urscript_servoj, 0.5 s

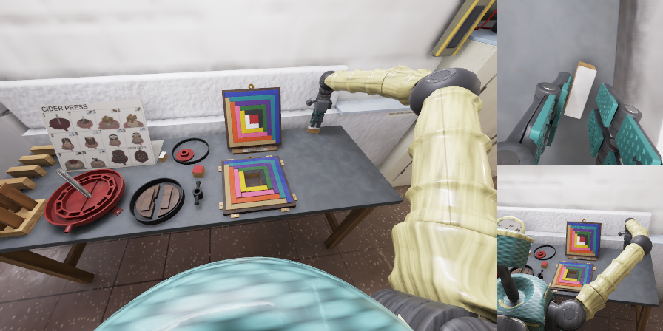R joints 108 39 43 57 -57 -70 -66, 938 -504 777, 0 0 -100, 96 -29 0, 30. Torso joints 498. Base. Camera 129 -11 1347, 68 -9 -73, -13 -99 0
servoj([1.8863, 0.6752, 0.7566, 0.9962, -1.0026, -1.2284, -1.1546])
rq_move(186)
set_torso([0.498])
set_base([0.000, 0.000, 0.0000])

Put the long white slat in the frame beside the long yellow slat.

servoj([1.8575, 0.6720, 0.7476, 0.9937, -0.9979, -1.1950, -1.1575])
set_base([0.000, 0.000, 0.0002])
